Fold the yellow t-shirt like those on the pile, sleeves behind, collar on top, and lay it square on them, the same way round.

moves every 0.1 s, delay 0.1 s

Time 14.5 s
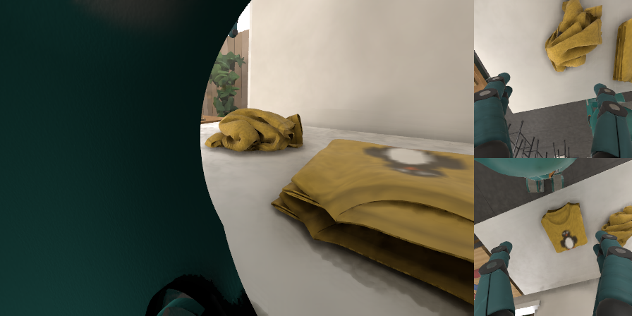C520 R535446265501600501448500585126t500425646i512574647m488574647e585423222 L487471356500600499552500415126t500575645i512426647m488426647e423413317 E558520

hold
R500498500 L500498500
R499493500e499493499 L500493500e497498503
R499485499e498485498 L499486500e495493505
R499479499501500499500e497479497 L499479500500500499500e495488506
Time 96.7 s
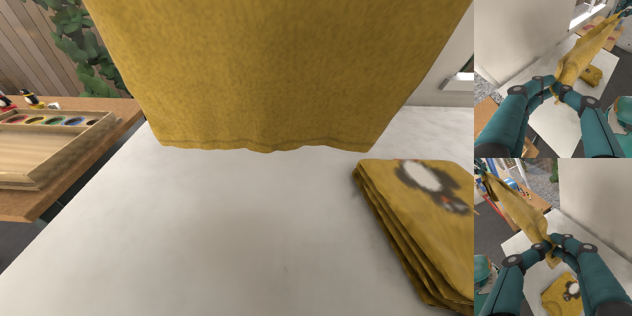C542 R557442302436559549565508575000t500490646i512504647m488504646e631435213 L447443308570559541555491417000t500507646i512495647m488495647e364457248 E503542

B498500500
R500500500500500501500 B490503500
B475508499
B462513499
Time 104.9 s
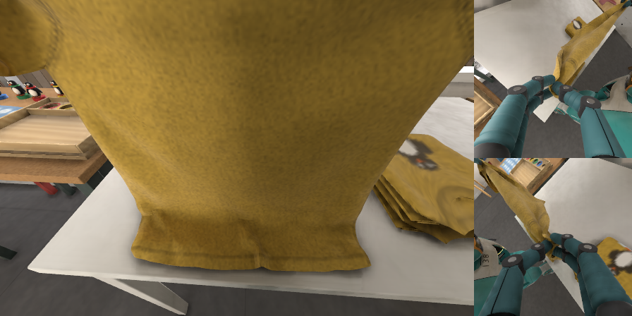C542 R553488295438575525564530570000t500490646i512503647m488504646e632442221 L442488301564575518557470423000t500507646i512495647m488495647e363480242 E503542

R501517518499504498500e497504517 L501517518500496502500
R501517518499503498500 L500516518500496502500
R501518517499503498500 L501517518499496502500
R501517517499504498500 L501517518499496502500
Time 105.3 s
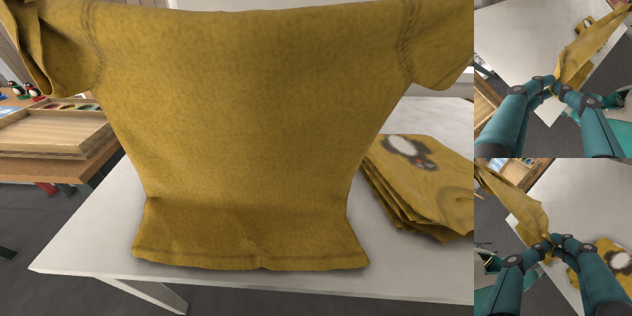C542 R553495303442577526569529567000t500490646i512503647m488504646e631444228 L443495309561577520561471427000t500507646i512495647m488495647e365482246 E503542

R501517518499504498500 L501517518500497502500
R501518518499503498500 L501517518500497502500
R501518518500503498500 L501517518500497502500
R501517518500503498500 L501517518500497502500
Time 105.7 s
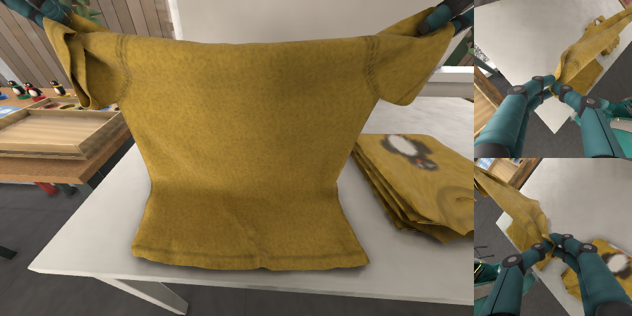C542 R553503311445579528573529563000t500490646i512503647m488504646e630448236 L443503317557579522566472430000t500507646i512495647m488495647e368485250 E503542

R501517518500503497500 L500517518500496502500
R501517517499504497500 L500517518500496502500
R501517517499504498500 L501517518500497502500
R501517518500503498500 L501517518499497503500
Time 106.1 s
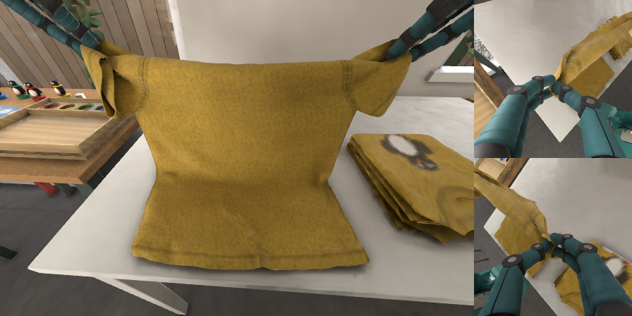C542 R554511319449581530577527558000t500490646i512503647m488504646e627452243 L444510325554581525570474433000t500507646i512495647m488495647e371488254 E503542

R501518518500503498500 L501517518499497503500
R501518518499503498500 L501516518500497502500
R501517517499503498500 L501517517500496502500
R501517517500503498500e491505514 L501517518500496502500
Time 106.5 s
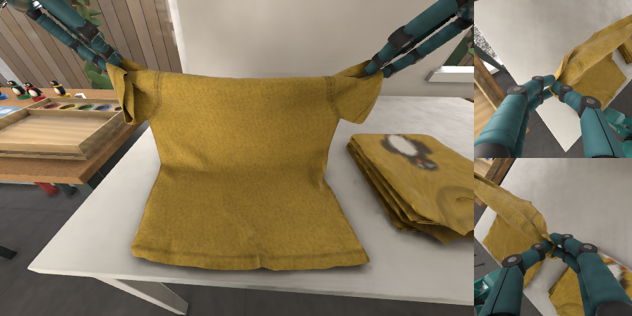C542 R554518327453583531580525555000t500490646i512503647m488504646e624456249 L444518333550583526573475437000t500507646i512495647m488495647e376491259 E503542

R501517518500503498500 L500517518500497502500
R501517518500503498500 L501517518500497502500
R501519517499504498500 L501518518500497502500
R501517518500504498500 L501517518500497502500
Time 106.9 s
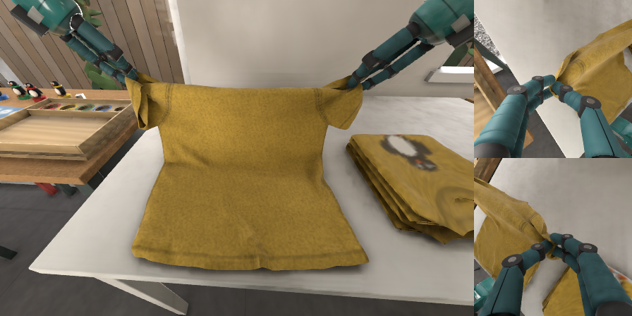C542 R555526334456584532583523551000t500490646i512503647m488504646e620460255 L445526340546584527577477440000t500507646i512495647m488495647e380494263 E503542

R501517518500503498500 L500516518500497501500
R501518517500503498500 L500517518500496501500
R501518517500503498500 L501517518500496502500
R501517518500503499500 L501517518500497502500
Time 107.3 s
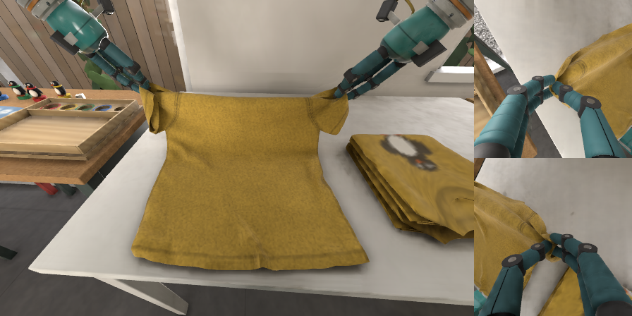C542 R555534342460585534586521547000t500490646i512503647m488504646e615465261 L445534348543585529580478444000t500507646i512495647m488495647e386496267 E503542

R501517519500503499500 L501517518500497502500
R501517518500503498500 L501517519500497502500
R501516518499503498500 L501516519500497502500
R501516518499503499500 L501516518500497501500
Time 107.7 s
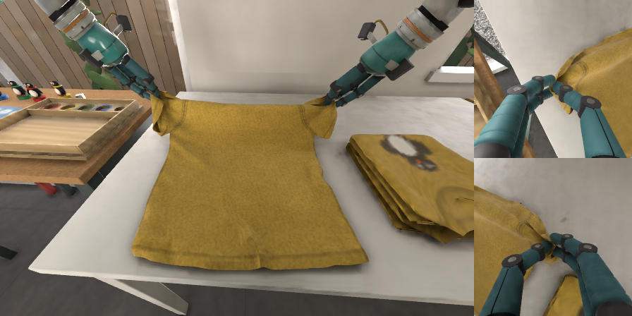C542 R556541350463586535588520543000t500490646i512503647m488504646e609470267 L445541356540587530583480448000t500507646i512495647m488495647e392497271 E503542

R501517519500503499500 L501516519500497501500
R501517519500503499500 L500516519501497501500
R501516519501503499500 L501516519501497501500
R501516519501503499500 L501516519500497501500
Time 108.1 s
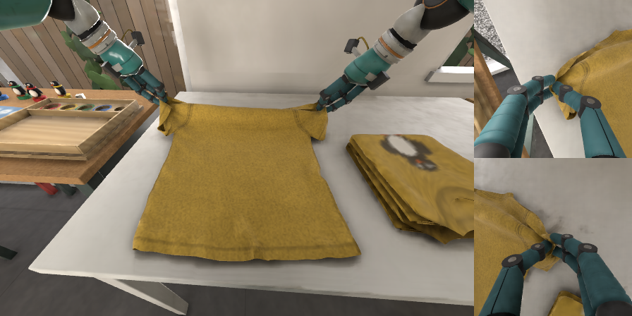C542 R556549358466587535590520539000t500490646i512503647m488504646e601476272 L446549364537587532585481451000t500507646i512495647m488495647e400498276 E503542

R501515518500502499500 L501514519
R501512515500502499500 L500512516500498501500
R501509511 L500509511
R500505506 L500504506
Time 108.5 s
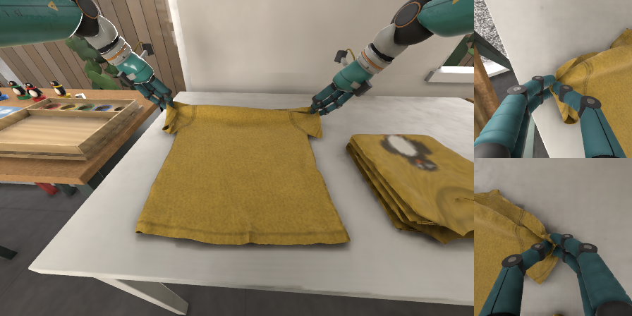C542 R556555365468587536591519537000t500490646i512503647m488504646e593481275 L446555372536588532587482454000t500507646i512495647m488495647e408497281 E503542

L500502502501499500500
R500500500 L500500500
hold
hold
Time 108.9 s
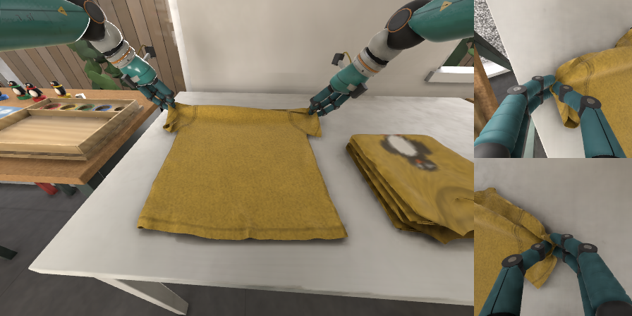C542 R556555367468587537591518536000t500490646i512503647m488504646e592482276 L446555373535587534587482454000t500507646i512495647m488495647e408497281 E503542

hold
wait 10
R499502500500501498500 L501502500500500502500
R498504499500501497500 L502504499500500503500
R497504499500501496500 L503505499499499503500
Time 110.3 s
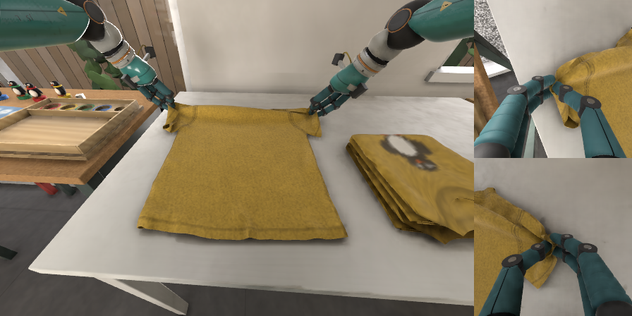C542 R556556366470588537592517536000t500491646i512503647m488504646e592481276 L447556372534588534588484454000t500507646i512495647m488495647e409497281 E503542

R498504499499501496500m500482490 L502504499499499503500t500474484i500521489m500520489
Rt500517490i500489493m500491494 L501502499t500483490i500511493m500511493
Rt500499497i500507498m500508499 L500501500500500501500t500503497i500494498m500494498
Rt500485500i500517500m500519501 Lt500517499i500482499m500482499
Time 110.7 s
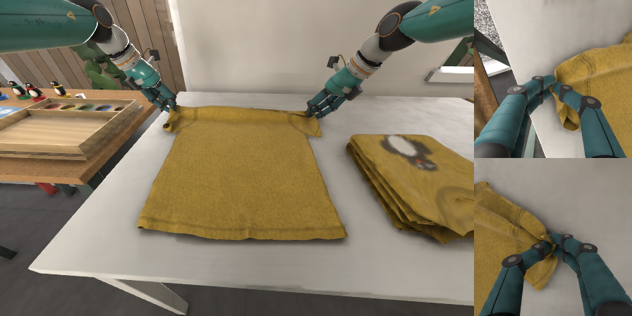C542 R555557366474589537593513535000t500491645i512504647m488504646e591481277 L447558372531589533588486455000t500507646i512495647m488494647e410497281 E503542

Rt500482501i500521500m500521501 Lt500520500i500480500m500480500
R500500500t500483502i500519501 Lt500519501i500483501m500482501
Rt500493500i500509500m500507500 Lt500508501i500492501m500492501
Rt500499500 Lt500502500i500498500m500498500
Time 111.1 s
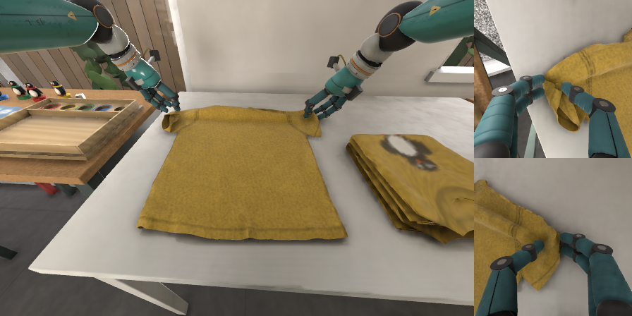C542 R556557366474589537593513535033t500474646i512524647m488524646e591481277 L447558372530589533588487455033t500526645i512476646m488475646e410497281 E503542

Lt500499500m500501500
hold
Lt500499500
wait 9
R501494499499504500500t500495500i500504500m500504500 L500494498499497499500t500504500i500495500m500496500
R502487498498507501500 L499486497498493499500
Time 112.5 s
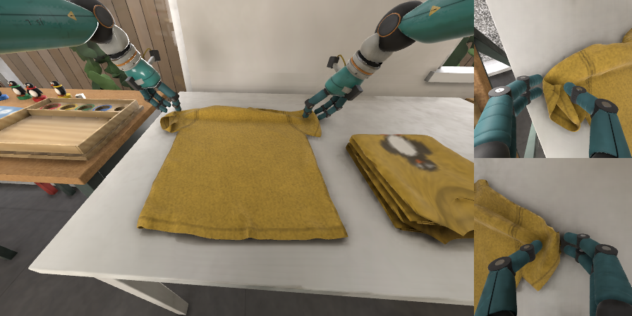C542 R556557366474589537593513534034t500474645i512525647m488525646e591480277 L447557372530589533589486456033t500526645i512475646m488475646e409497281 E503542

R502479497498511503500t500496500 L498478496498489498500t500504500i500496500e490498497
R501475496497514503500m500502500 L498475496497486497500e490497498
R500475496496516503500 L499476497496484497500
R497477497496516504500 L502478498496484496500
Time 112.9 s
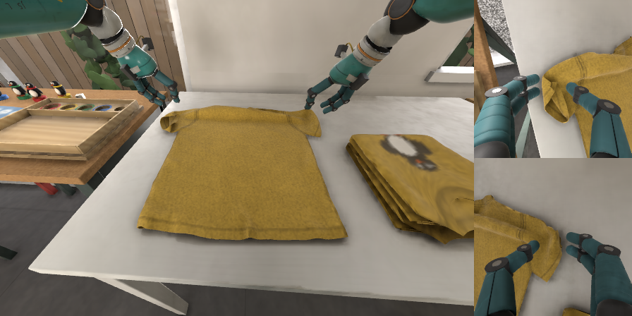C542 R556548365477590538597518516042t500470646i512529647m488529646e596472276 L446548371527590535595482473042t500530645i512471647m488471646e405495280 E503542

R496479497497516504500 L504479499497484496500
R494480498497516504500e501481501 L505479499497484496500
R493480498497516504500 L507479498497485496500
R492481498497515504500 L508481498496485497500
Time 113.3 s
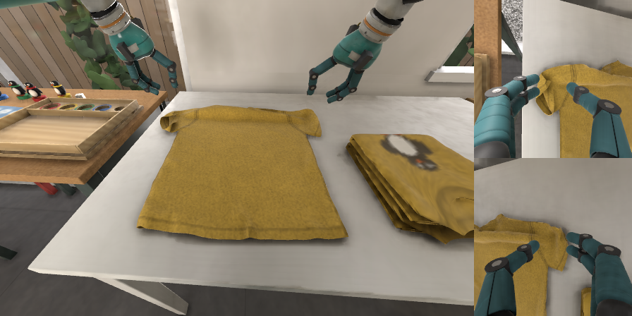C542 R554539363481590538597524492042t500470646i512529647m488529646e597464276 L448538370524590536597476497042t500530645i512471647m488471646e404492281 E503542

R491481499497515504500 L509482498496484497500
R491483499497516504500 L510484497497484496500
R490486500497516504500 L510487497497484496500
R490488500497516503500 L510488498497484496500
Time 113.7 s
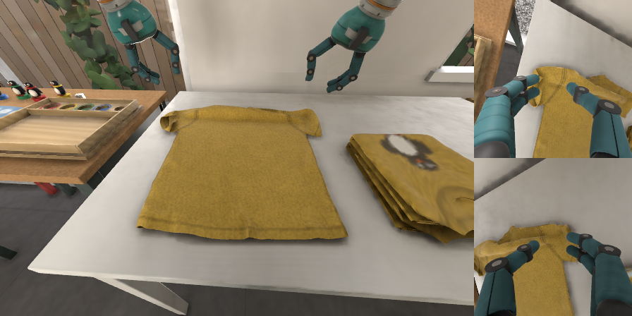C542 R551531363485591539590529468042t500470646i512529647m488529646e595459277 L452531369520591537593471521042t500530645i512471647m488471646e406490283 E503542

R490491500498516503500 L510490498497484497500
R490493501498516504500 L509493498497485497500
R491496501498516504500 L509497498498485496500
R492498502499515504500 L509499498499484496500e509506501
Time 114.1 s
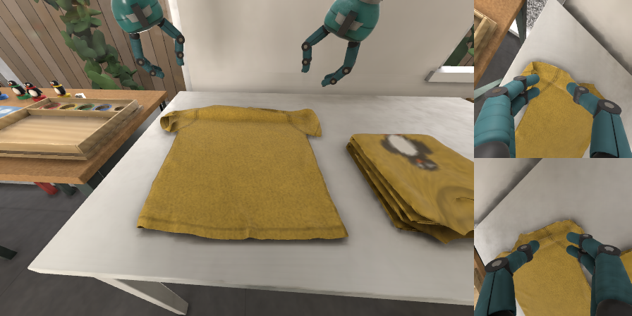C542 R547527363489592539578532447042t500470646i512529647m488529646e591456279 L456527368516592537584468544042t500530645i512471647m488471646e409489284 E503542

R491500501500515504500 L508500499499484496500
R492500501500516504500 L509500500499484496500
R491501501500516504500 L509501500500484496500
R491500502500516504500 L510501501500484496500
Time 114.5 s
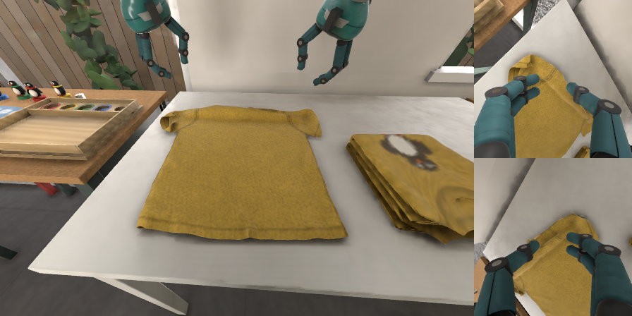C542 R543527363492591540562536430042t500470646i512529647m488529646e588456280 L459527368512591539569464563042t500530645i512471647m488471646e413492285 E503542

R490500502500516504500 L510500501500484496500
R490500503500516504500 L510499502500484496500
R490500503500516503500 L510500502500485496500
R490500503500516503500 L510500502500484496500
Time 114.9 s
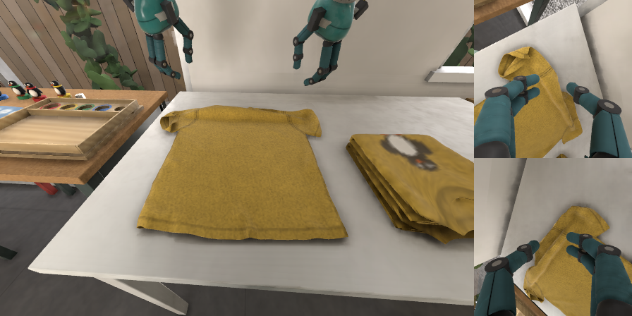C542 R539527365497591541541539418042t500470646i512529647m488529646e583456282 L464527368508591541550461577042t500530645i512471647m488471646e417493286 E503542

R490500503500516504500 L510500502500484496500
R491500503500515504500 L510500503500485496500
R492500502500513503500 L509500502500488497500
R493500502501509502500 L506500502500491498500
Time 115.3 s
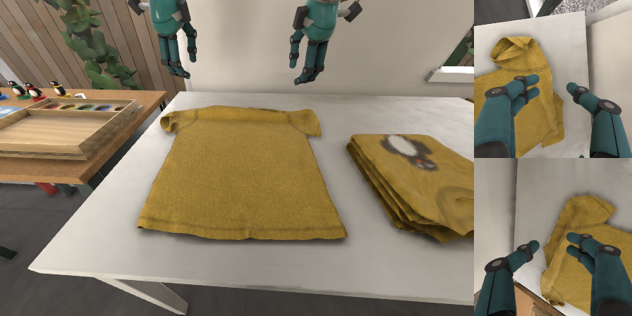C542 R535527366501591541518541410042t500470646i512529647m488529646e578456284 L468527369504591542528458586042t500530645i512471647m488471646e423493287 E503542

R497500501501505501500 L503500501500495499500
R499500500
hold
hold
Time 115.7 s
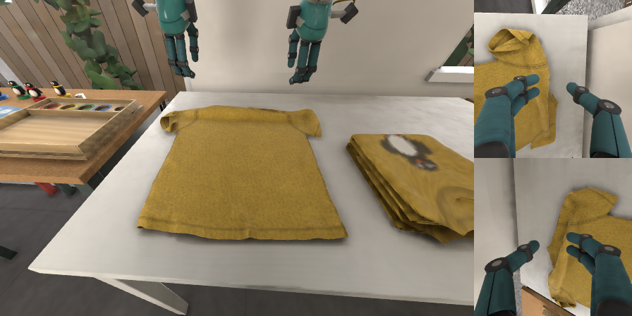C542 R534527366503591542512542410042t500470646i512529647m488529646e577456284 L469527370502591542522458588042t500530645i512471647m488471646e424492287 E503542

B505501500
B517503500
B532506500
B543508501
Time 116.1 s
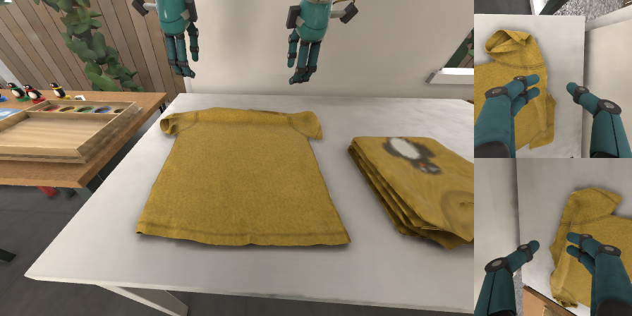C542 R534527366503590543512542410042t500470646i512529647m488529646e577457285 L469526370502590543522458588042t500530645i512471647m488471646e424493288 E503542

B544508501
B536507501
L501497497500500500500 B520504500
hold
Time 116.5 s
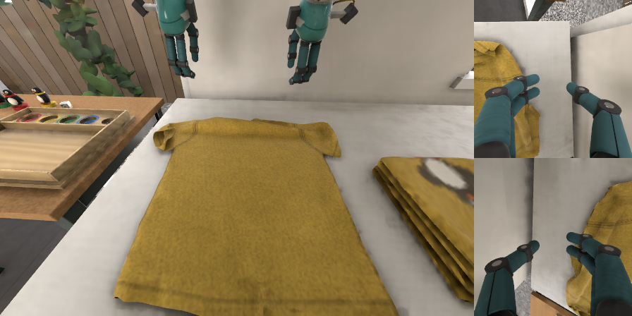C542 R534528366503591542512541410042t500470646i512529647m488529646e577456283 L469528370502591542522459588042t500530645i512471647m488471646e424492286 E503542

hold
R501498498 L501497498 B496499500
L499501502 B491498501
B492499500
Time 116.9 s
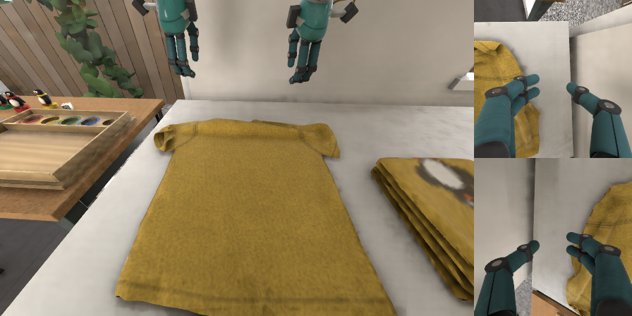C542 R534528366503591542512541410042t500470646i512529647m488529646e577456284 L469527370502591542522459588042t500530645i512471647m488471646e424492287 E503542

hold
hold
hold
hold
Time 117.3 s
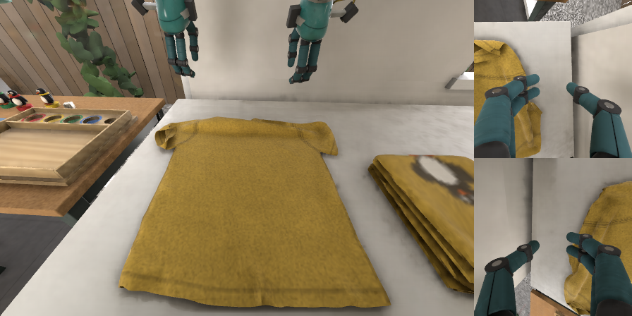C542 R534527366503591542512542410042t500470646i512529647m488529646e577456284 L469527370502591542522458588042t500530645i512471647m488471646e424492287 E503542

hold
hold
hold
hold
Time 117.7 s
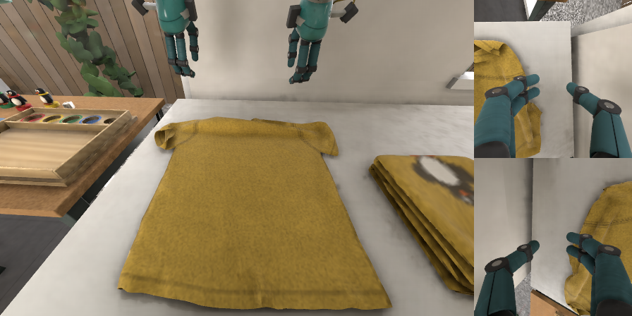C542 R534527366503591542512542410042t500470646i512529647m488529646e577456284 L469527370502591542522458588042t500530645i512471647m488471646e424492287 E503542

hold
hold
hold
hold
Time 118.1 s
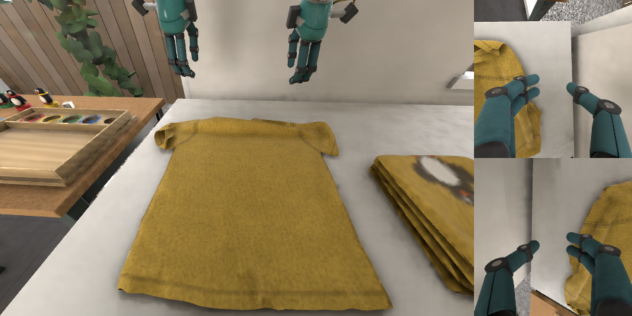C542 R534527366503591542512542410042t500470646i512529647m488529646e577456284 L469527370502591542522459588042t500530645i512471647m488471646e424492287 E503542

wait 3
B498500500
B495499500
B494499500
B496499500
